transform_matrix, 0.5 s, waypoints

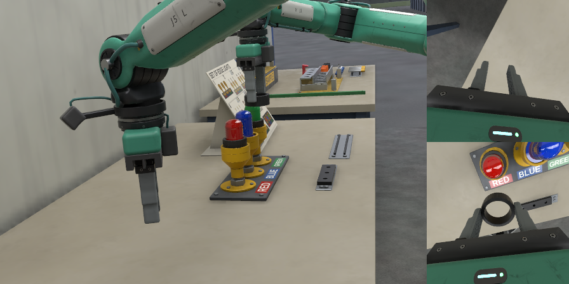R 571 -186 244, 0 1 -100, -13 -99 -1, 57. L 603 406 181, 0 0 -100, 36 -93 0, 34. Base. Camera 297 1076 442, 29 -93 -23, -96 -28 -8
right matrix: 0.991 -0.134 -0.001 0.571 -0.134 -0.991 0.009 -0.186 -0.003 -0.009 -1.000 0.244; gripper: 0.057
left matrix: 0.934 0.358 -0.001 0.603 0.358 -0.934 0.005 0.406 0.000 -0.005 -1.000 0.181; gripper: 0.034
base: 0.000 0.000 0.000

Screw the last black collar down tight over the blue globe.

right matrix: 0.972 0.235 0.001 0.627 0.235 -0.972 0.008 -0.289 0.003 -0.007 -1.000 0.229; gripper: 0.054
left matrix: 0.934 0.358 -0.001 0.603 0.358 -0.934 0.004 0.406 0.000 -0.005 -1.000 0.181
